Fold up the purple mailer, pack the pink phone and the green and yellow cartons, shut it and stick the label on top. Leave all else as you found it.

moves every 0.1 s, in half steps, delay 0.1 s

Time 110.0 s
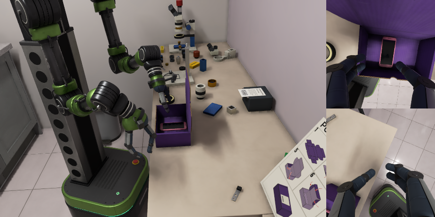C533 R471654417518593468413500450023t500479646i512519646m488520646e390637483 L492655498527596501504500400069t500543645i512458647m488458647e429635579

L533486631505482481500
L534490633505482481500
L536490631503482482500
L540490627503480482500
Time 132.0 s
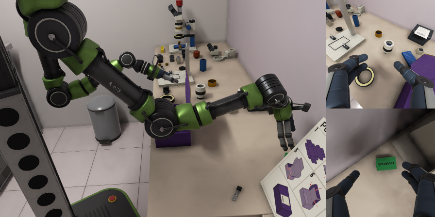C533 R600654426533593482453500412096t500443645i512556647m488556647e488618414 L497645539566558548558500419059t500539645i512463647m488463647e370637502

R508594462t500503500i500499500m500499500
R504600471502498499500t500499500m500499500
R500594484
R498578494
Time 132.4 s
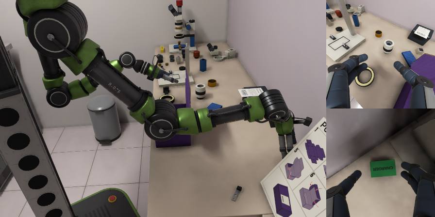C533 R601667421533593482454500411090t500447645i512554647m488554647e488618411 L497645539566558548558500419059t500539645i512463647m488463647e370637502

R497550500
R497522500
hold
Rt500505500i500496500m500497500
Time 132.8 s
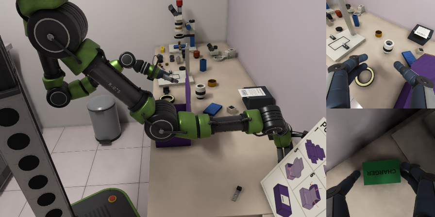C533 R601678421533593483454500411092t500445645i512554647m488554647e488618411 L497645539566558548558500419059t500539645i512463647m488463647e370637502

Rt500506500i500495500m500496500
Rt500506500i500495500m500496500
Rt500506500i500495500m500496500
Rt500506500i500495500m500496500
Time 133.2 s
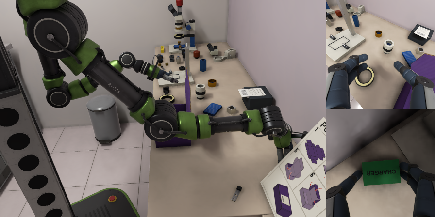C533 R601678420534593483454500411083t500450645i512550647m488551647e488618411 L497645539566558548558500419059t500539645i512463647m488463647e370637502

Rt500506500i500495500m500496500
Rt500505500i500495500m500495500
Rt500501500i500499500m500495500
Rm500500499
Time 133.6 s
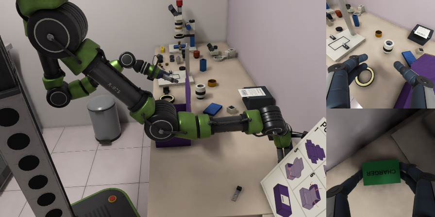C533 R601678420534593483454500411073t500456645i512546647m488546647e488618411 L497645539566558548558500419059t500539645i512463647m488463647e370637502

Rt500504500i500497500m500499500
Rt500508500i500495500m500496500
Rt500511499i500493500m500493500
Ri500492500
Ri500491500m500492500
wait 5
R497496500
hold
hold
hold
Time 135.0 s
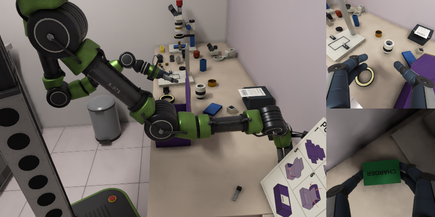C533 R601678420534593483454500411071t500458645i512545647m488545647e488618411 L497645539566558548558500419059t500539645i512463647m488463647e370637502

R497468505
R493440511
R487424513500498500500
R476432512500496500500
R464442509500492500500
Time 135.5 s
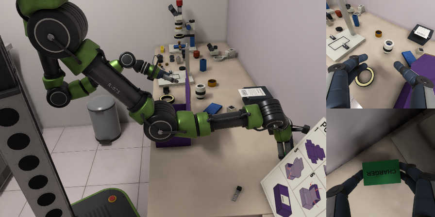C533 R601671422534593483454500411071t500458645i512545647m488545647e487619411 L497645539566558548558500419059t500539645i512463647m488463647e370637502

R450448508498488501500
R437450505498484501500
R424452506500480500500
R416452505500478500500
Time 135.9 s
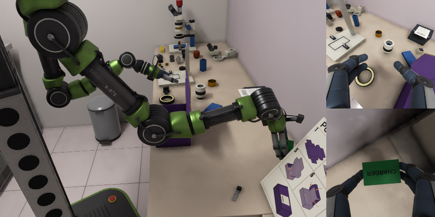C533 R594662423535593485460500408071t500458645i512545647m488545647e482622411 L497645539566558548558500419059t500539645i512463647m488463647e370637502

R419454505500478500500
R440468503
hold
R490494500
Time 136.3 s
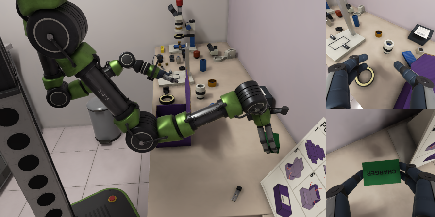C533 R581654424537592489471500404071t500458645i512545647m488545647e472628410 L497645539566558548558500419059t500539645i512463647m488463647e370637502

hold
hold
hold
B499502498
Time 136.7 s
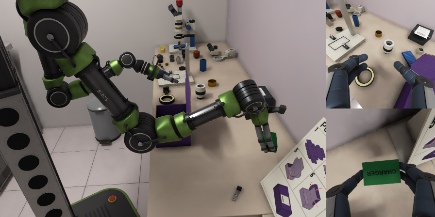C533 R580654424536593489472500404071t500458645i512545647m488545647e472628410 L497645539566558548558500419059t500539645i512463647m488463647e370637502

B495509494
B490518488
L494498502 B485529481
B480538475
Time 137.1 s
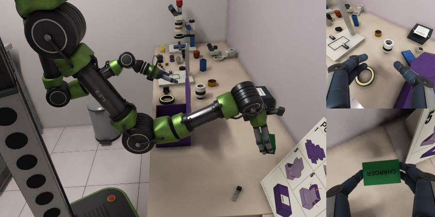C533 R577655422535593489470500405071t500458645i512545647m488545647e468628411 L496645538567558547557500418059t500539645i512463647m488463647e368637505

B476546470
B473552466
B471557462
B470561460
